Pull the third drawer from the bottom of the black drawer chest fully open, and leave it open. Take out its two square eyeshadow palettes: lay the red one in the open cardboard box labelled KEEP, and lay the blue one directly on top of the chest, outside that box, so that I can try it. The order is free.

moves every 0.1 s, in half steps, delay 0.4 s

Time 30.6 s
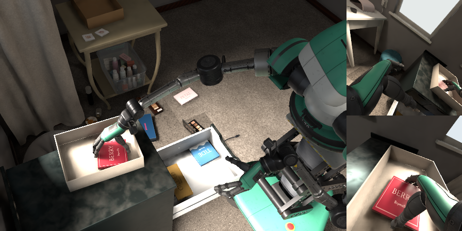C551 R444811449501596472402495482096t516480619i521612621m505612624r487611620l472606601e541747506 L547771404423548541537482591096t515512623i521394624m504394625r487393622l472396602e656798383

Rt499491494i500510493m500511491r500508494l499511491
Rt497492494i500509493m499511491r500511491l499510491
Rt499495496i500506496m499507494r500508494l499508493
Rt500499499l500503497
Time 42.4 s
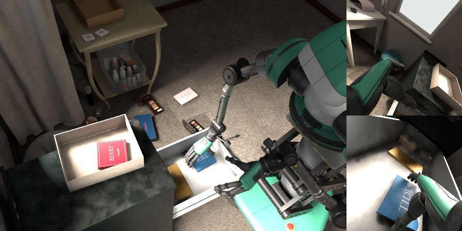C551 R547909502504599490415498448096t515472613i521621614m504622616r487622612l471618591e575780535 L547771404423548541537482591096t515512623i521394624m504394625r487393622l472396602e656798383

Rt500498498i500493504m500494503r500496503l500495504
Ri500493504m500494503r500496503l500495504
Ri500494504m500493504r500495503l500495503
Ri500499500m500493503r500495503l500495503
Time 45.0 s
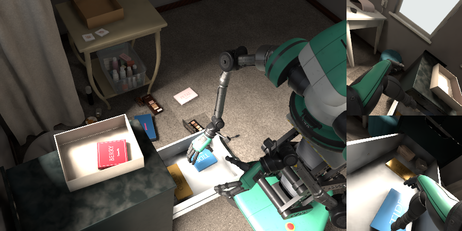C551 R543890494505599491420499440096t515480618i521597627m504602625r488603622l472598606e569765545 L547771404423548541537482591096t515512623i521394624m504394625r487393622l472396602e656797383

Rm500495500r500495500l500496502
Rt500499499i500497500m500495500r500495500
Rt500494496i500497499m500495500r500495500l500496502
Rm500495500r500495500l500496501
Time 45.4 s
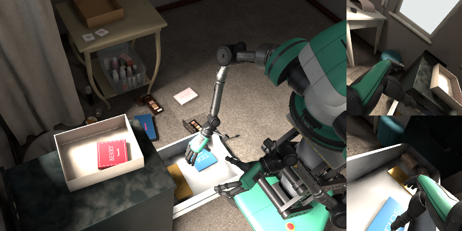C551 R541886491506599492424499435096t515475616i521595626m504597625r487598622l472596607e568763546 L547771404423548541537482591096t515512623i521394624m504394625r487393622l472396602e656798383

Ri500496500m500495500r500495500l500496501
Ri500494500m500495500r500495500l500496500
Ri500494500m500495500r500495500l500499499
Ri500495500m500495500r500495500l499501499
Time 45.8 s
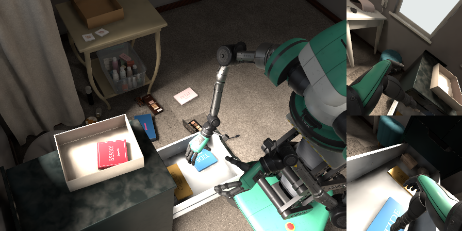C551 R541886491506599491424499435096t515472614i521591625m504591625r488592622l472592608e568763546 L547771404423548541537482591096t515512623i521394624m504394625r487393622l472396602e656798383

Ri500494500m500495500r500495500l499503498
Ri500495500m500495500r500495500l499503498
Ri500495500m500495500r500495500l499503498
Ri500495500m500495500r500495500l499508498
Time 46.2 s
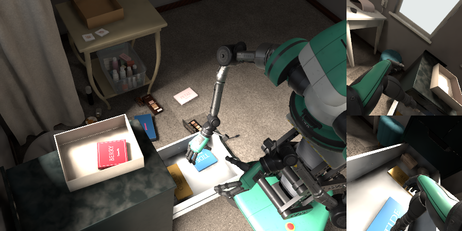C551 R541886491506599491424499435096t515469612i521584625m504584625r488585622l474583611e568763546 L547771404423548541537482591096t515512623i521394624m504394625r487393622l472396602e656798383

Ri500495500m500495500r500495500
Ri500495500m500495500r500495500
Ri500495500m500495500r500495500
Ri500495500m500495500r500495500
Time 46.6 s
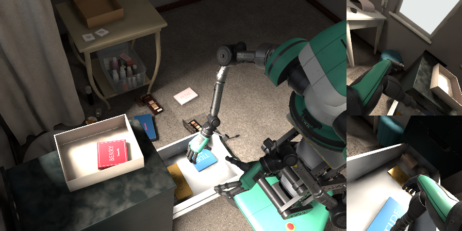C551 R541886491506599491424499435094t515469612i521577625m504578625r488578622l473584611e568763546 L547771404423548541537482591096t515512623i521394624m504394625r487393622l472396602e656798383

Ri500495500m500495500r500495500
Ri500496500m500495500r500495500
Ri500496500m500495500r500495500
Ri500495500m500495500r500495500
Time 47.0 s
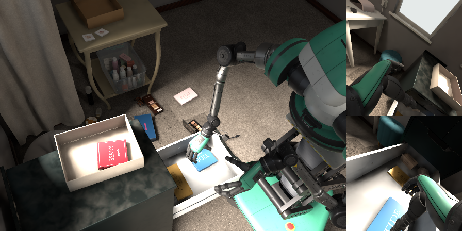C551 R541886491506599491424499435087t515469612i521571625m504571625r488572622l473590609e568763546 L547771404423548541537482591096t515512623i521394624m504394625r487393622l472396602e656798383

Rm500495500r500495500
Ri500495500m500495500r500495500
Ri500495500m500494500r500495500
Ri500495500m500494500r500495500
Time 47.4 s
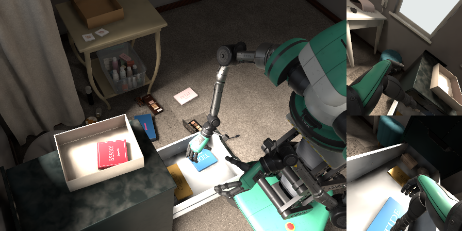C551 R541886491506599491424499435081t515469612i521565625m504565626r488566622l473590609e568763546 L547771404423548541537482591096t515512623i521394624m504394625r487393622l472396602e656798383

Ri500495500m500494500r500495500
Ri500495500m500494500r500495500
Ri500495500m500494500r500495500
Ri500495500r500495500
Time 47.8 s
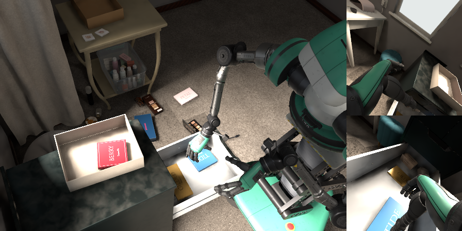C551 R541886491506599491424499435076t515469612i521560625m504559626r488560622l472590609e568763546 L547771404423548541537482591096t515512623i521394624m504394625r487393622l472396602e656798383

Rt500505503i500497499m500498499r500496500
Rt500500501i500499500r500499500
Rt500505503i500498500r500499500l500495500
Rt500504502
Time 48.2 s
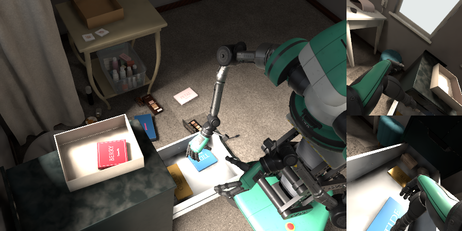C551 R541886491506599491424499435068t515469612i521553626m504551626r488553622l472590609e568763546 L547771404423548541537482591096t515512623i521394624m504394625r487393622l472396602e656798383

Rl500496500
Rt500503502l500495500
Rt500504502l500494500
Rl500495500
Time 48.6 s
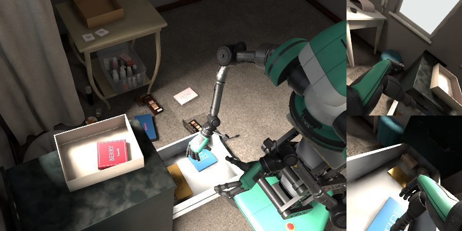C551 R541886491506599491424499435062t515474615i521551626m504550625r488551622l472586609e568763546 L547771404423548541537482591096t515512623i521394624m504394625r487393622l472396602e656798383

Rt500503501l500495500
Rt500501501l500495500
Rl500495500
Rl500495500
Rt500501500i500499499l500493500
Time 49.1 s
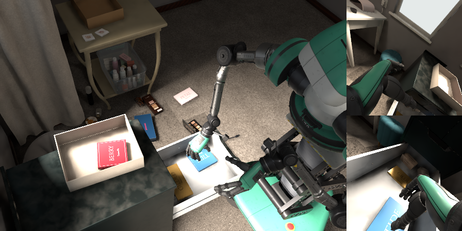C551 R541886491506599491424499435057t515479617i521550625m504550625r488551622l472579609e568763546 L547771404423548541537482591096t515512623i521394624m504394625r487393622l472396602e656798383

Rt500506502i499494498m500498499l500489500
Rt500497498i500501500m500500501l500498500
Rt500498500m500500501l501496500
Rt500497499l501495500
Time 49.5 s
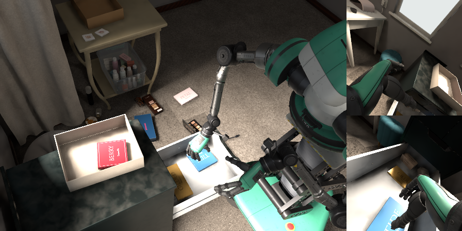C551 R541886491506599491424499435056t515479618i521550625m504550625r488551622l472572609e568763546 L547771404423548541537482591096t515512623i521394624m504394625r487393622l472396602e656798383

Rl500495500
Rl500495500
R504504509500502500500t503518506i501523503m499527502r499528502l500529499
R512514525500508500500t500519507i500544501m500541501r499543500l498533498
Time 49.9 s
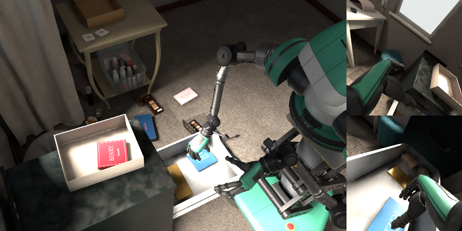C551 R541886491506599491424499435056t515479618i521549625m504550626r488551622l472565609e568763546 L547771404423548541537482591096t515512623i521394624m504394625r487393622l472396602e656798383

R521524540500512500500t500510505i500539501m500543499r500540500l501532494
R527532552500516502500t500495500i499534496m501534497r501526499l501518493
R527532554500516502500t500487495i500524493m500523495r501519497l502513493
R522528545500514500500t499484492i500520490m500519492r500522491l501513492
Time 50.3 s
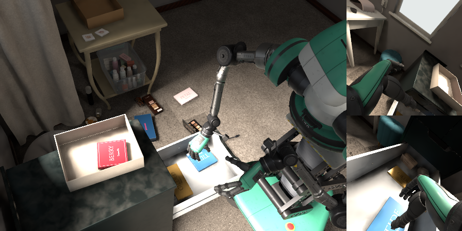C551 R542887492506599491423499436061t516488622i522563627m504565628r487566624l471577611e568763546 L547771404423548541537482591096t515512623i521394624m504394625r487393622l472396602e656798383

R515518531500510500500t498483491i500517490m500517490r500521488l500514489
Rt500486491i500514489m500513491l498515488
R501502504t499492494i500509493m500508494r500509494
Rt500496497m500504497r500504497
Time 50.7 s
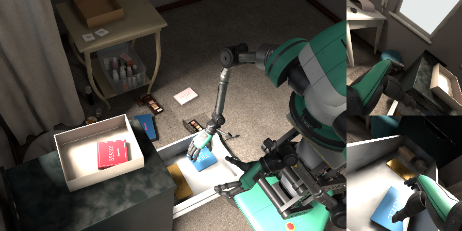C551 R547893502504599491417498445096t516486622i521607624m504608624r488605622l472604602e572767547 L547771404423548541537482591096t515512623i521394624m504394625r487393622l472396602e656798383

Rt500499499
R500508500
R500526500
R500540500
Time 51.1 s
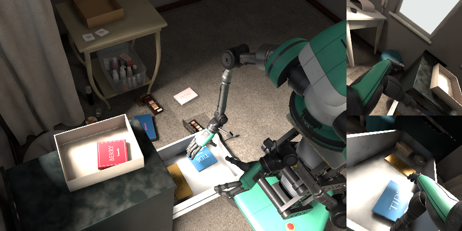C551 R548895505504599490415498447096t515469612i521624612m504624613r487624610l471619590e573767547 L547771404423548541537482591096t515512623i521394624m504394625r487393622l472396602e656798383

R498544498
R498540500
R500532500
R500526502
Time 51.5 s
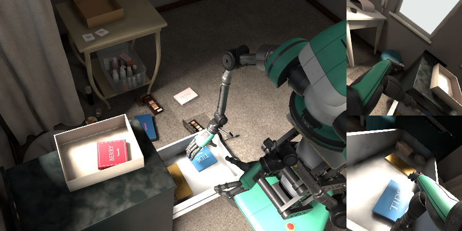C551 R548898505504599490415498447096t515469611i521624612m504625613r487625609l471620590e574771544 L547771404423548541537482591096t515512623i521394624m504394625r487393622l472396602e656798383

R500522500
R500518500
hold
hold
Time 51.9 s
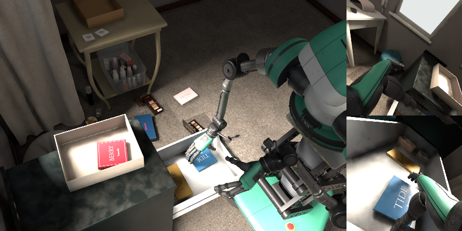C551 R548906505504599490415498447096t515469611i521624612m504625613r487625609l471620589e575778538 L547771404423548541537482591096t515512623i521394624m504394625r487393622l472396602e656798383

hold
hold
Rt500505504i500495504m500495504r500495504l501495505
hold
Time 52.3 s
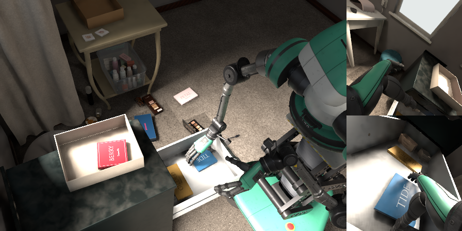C551 R548909505504599490415498447096t515469611i521624612m504625613r487625609l471620589e576780536 L547771404423548541537482591096t515512623i521394624m504394625r487393622l472396602e656798383

Ri500495504m500495504r500495504l501495505
Rt500502501i500495504m500495504r500495504l500495504
Ri500495503m500495503r500495504l500495504
Rt500502501i500494504m500495504r500494504l500495504
Rt500503502i500494504m500494504r500494504l500495503
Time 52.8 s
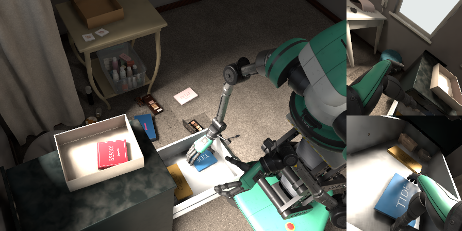C551 R548909505504599490415498447096t515473615i521620616m504620617r487620613l472615594e576780536 L547771404423548541537482591096t515512623i521394624m504394625r487393622l472396602e656798383

Rt500505502i500499500m500494503r500494503l500496503
Rt500505503i500501499m500493504r500494503l500494504
R504504501500500498500t500500499m500492503r500498500l500496503
Rt500499499m500492503r500499500l500496502
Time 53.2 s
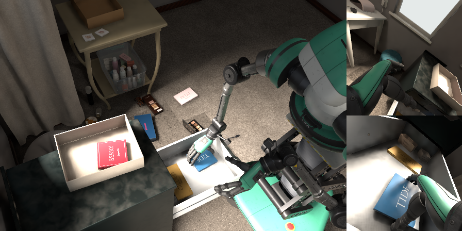C551 R547908505503599490415498447096t515475616i521615619m504616620r488614618l472609599e576780536 L547771404423548541537482591096t515512623i521394624m504394625r487393622l472396602e656797383

Rm500491503l500497502
Rl500499500
Rm500491503l500501500
R506504501501500496500
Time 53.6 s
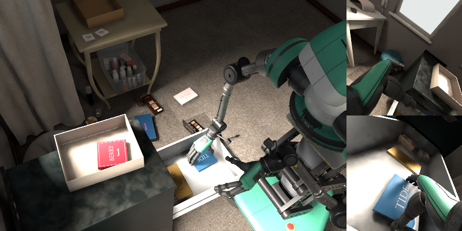C551 R547908505502599490415497447096t515477617i521615619m504615622r487611619l472602603e576780536 L547771404423548541537482591096t515512623i521394624m504394625r487393622l472396602e656797383

Rm500490502
hold
Rl500499500
Rm500492502
Rm500493502
Rt500504502i500497502m500497501l500503499
Rt500513505i500492503m500494501r500498501
Rt500522507i500487504m500491502r500497501
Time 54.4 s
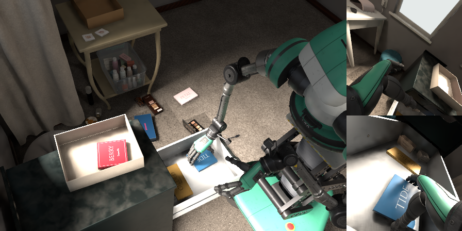C551 R547908504502599489415496447096t515477617i521615619m504612623r487611619l472601604e576780536 L547771404423548541537482591096t515512623i521394624m504394625r487393622l472396602e656798383

Rt500522506i499487504m500489502r500495502
R502506500i499485505m500486503r500494502
Rt499522505l500499501
Rr501493502
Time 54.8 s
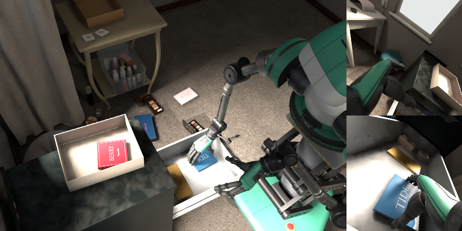C551 R547908505502599489415496447096t515481619i521613620m504613623r487612619l472604602e576780536 L547771404423548541537482591096t515512623i521394624m504394625r487393622l472396602e656798383

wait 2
R502488498
R501468496t498521504i500484505
R493442482e478450541
R485424469500496500500
R474416453500484498500t496520504
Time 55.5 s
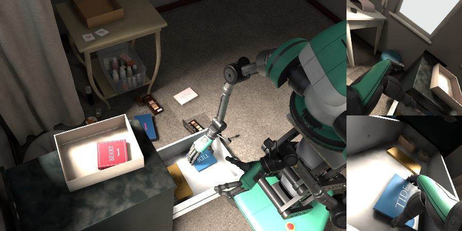C551 R547908505503599490415497447096t516482620i521613620m504612623r487612619l472603603e576779537 L547771404423548541537482591096t515512623i521394624m504394625r487393622l472396602e656798383

R466420443500472498500
R462422438500464498500
R464422441500462500500
R465416445498460500500
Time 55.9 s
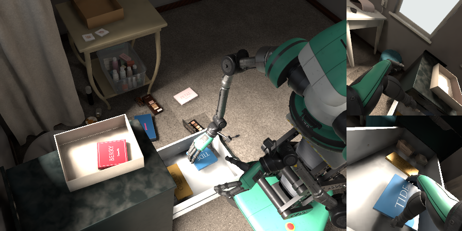C551 R546898502504599490415498447096t517482620i521613620m504612623r487612619l472603603e573771544 L547771404423548541537482591096t515512623i521394624m504394625r487393622l472396602e656798383

R469412446496462499500t495520503
R473418457496468499500e510474524
R478426465496476499500e524488527
R483430472496480499500
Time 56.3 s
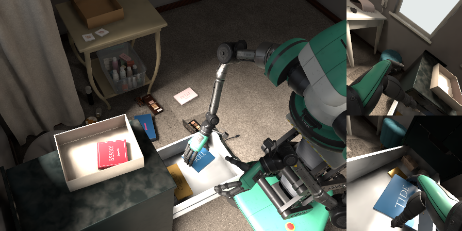C551 R540882490506600492430499429096t516482620i521613620m504612623r487612619l472603603e567760548 L547771404423548541537482591096t515512623i521394624m504394625r487393622l472396602e656798383

R478416465494480499500t495518503i500483505m501486502r501492502
R477402459494480497500
R479394458496484497500
R481390460497488495500
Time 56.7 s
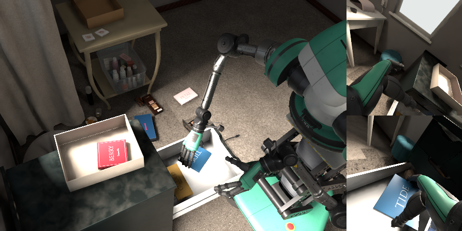C551 R534864480508599492449497414096t516483620i521613620m504612623r487612619l472603603e569753553 L547771404423548541537482591096t515512623i521394624m504394625r487393622l472396602e656798383

R485392461499492494500
R485392459
R486392457501498496500
R483392458501500496500t497517503
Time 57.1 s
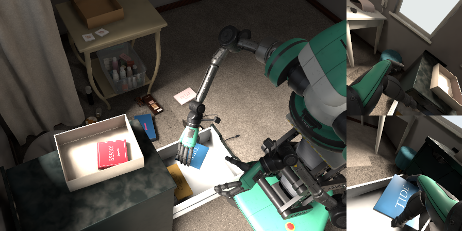C551 R529844472511599490461495408096t515483620i522613620m504612623r488612619l472603603e568745555 L547771404423548541537482591096t515512623i521394624m504394625r487393622l472396602e656798383

R482392456502504498500
R476396455504508501500
R466400453504512503500e477496482
R456406451501516504500
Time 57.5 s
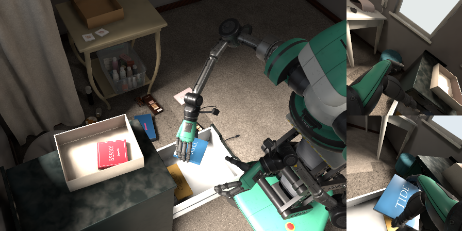C551 R526822464514599491464496407096t515482620i522613620m504612623r488612619l472603603e567739556 L547771404423548541537482591096t515512623i521394624m504394625r487393622l472396602e656798383

R442412449499520504500
R432424447499522504500
R423436443497522504500
R417448442495524503500
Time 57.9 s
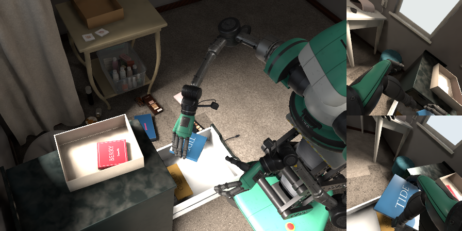C551 R522803456513599492459498409096t515482620i522613620m504612623r488612619l472603603e564739554 L547771404423548541537482591096t515512623i521394624m504394625r487393622l472396602e656798383

R413458439496526501500
R410468439496526501500t498516503i499483505r500492503
R408482436496526499500e457510411
R406492434498528500500e460504405
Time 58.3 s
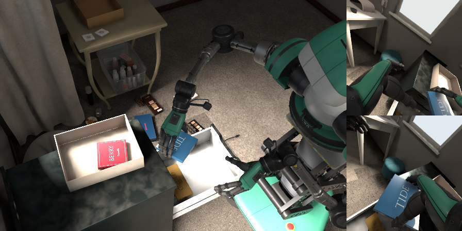C551 R506786443509599490444497417096t515482620i522613620m504612623r488612619l472603603e553744541 L547771404423548541537482591096t515512623i521394624m504394625r487393622l472396602e656798383

R409502431500528500500r501490503e464500396
R411510429502528500500
R416516428504530503500
R423520431506530503500
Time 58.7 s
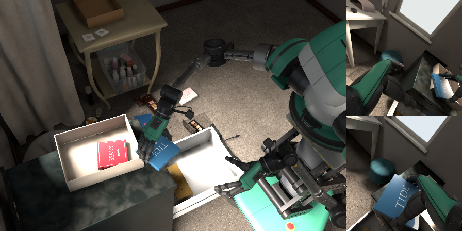C551 R490781432508599486432495427096t515482620i521613620m504612623r487612619l472603603e547746528 L547771404423548541537482591096t515512623i521394624m504394625r487393622l472396602e656798383

R441520445508524503500
R459514460505518505500
R477510480503510505500
Rt495516503
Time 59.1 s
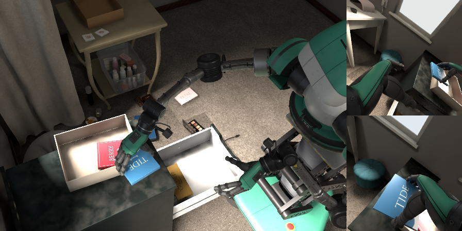C551 R471782417507599486418498442096t516482620i521612620m504612623r487612619l472603603e540745505 L547771404423548541537482591096t515512623i521394624m504394625r487393622l472396602e656798383

hold
R500500502
R500502500
R502516502
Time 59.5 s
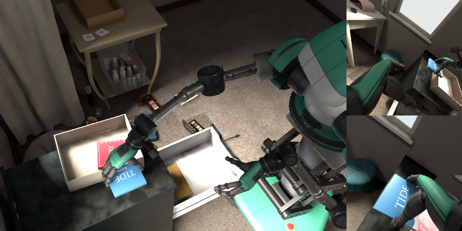C551 R462785408504599489411499454096t516482620i521612620m504612623r487612619l472603603e540742486 L547771404423548541537482591096t515512623i521394624m504394625r487393622l472396602e656798383

R501536506502498502500
R499556508
R499570504
R500576500
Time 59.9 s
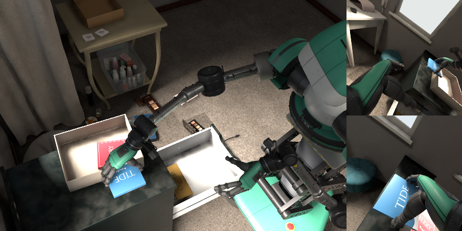C551 R462786408503599489411498454096t516482620i521612620m504612623r487612619l472603603e540743487 L547771404423548541537482591096t515512623i521394624m504394625r487393622l472396602e656798383

R502574498
R500558500
R500544502
R500528500
